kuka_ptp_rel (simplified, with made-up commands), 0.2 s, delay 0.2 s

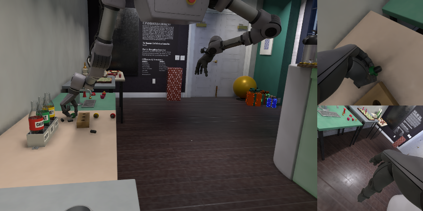R joints -44 62 132 11 -46 54, 336 -388 1040, 0 0 -100, 100 0 0, 96, tips 15 -12 123, 26 105 124, 5 106 125, -16 106 122, -40 102 103. L joints 16 10 47 -14 -57 79, 457 426 783, -7 -24 -97, -27 -93 25, 19, tips 13 -22 124, 22 -61 125, 5 -52 124, -11 -40 62, -27 -37 56. Torso joints 631. Base. Camera -987 422 1188, 91 -35 -24, -35 -93 3

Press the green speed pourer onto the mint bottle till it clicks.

R: PTP_REL {A1 0.12, A2 -0.22, A3 0.03, A4 0.11, A5 -0.12, A6 -0.28}
L: PTP_REL {A1 -1.10, A2 0.29, A3 3.38, A4 0.69, A5 -2.22, A6 -0.68}
L: GRIP(4.8)
L: SET_ring({ring_x 0.0, ring_y -0.5, ring_z -1.4})
L: SET_little({little_x 0.0, little_y -0.5, little_z -1.5})
